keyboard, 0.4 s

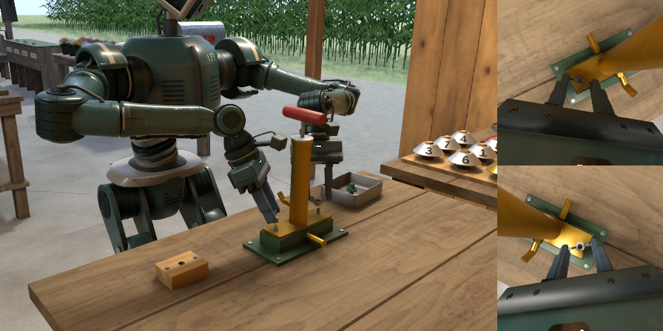R 52 401 891, 44 89 -10, -21 -1 -98, 37. L 159 401 985, 3 88 -47, -100 1 -5, 37. Base. Camera 1338, 0 32 95, 100 -1 0

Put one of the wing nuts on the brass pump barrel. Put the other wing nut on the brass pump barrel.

R> d3 f3 s1 x3 L> d1 f3 s3 x4
